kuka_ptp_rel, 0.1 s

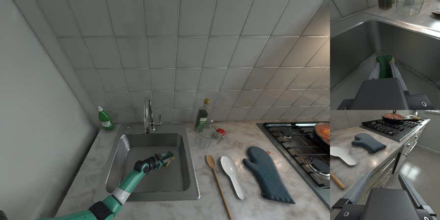R joints 0 13 98 0 -54 0, 535 -200 992, 84 0 -54, 0 -100 0, 80. L joints 25 8 75 24 -35 -30, 470 355 856, 79 10 -61, 15 -99 2, 29. Torso joints 443. Base. Head 55 41. Camera 248 69 1608, 43 62 -66, 82 -57 0

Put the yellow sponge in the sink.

L: PTP_REL {A1 -0.30, A2 2.53, A3 -7.39, A4 2.26, A5 3.81, A6 -2.80}
L: GRIP(27.2)
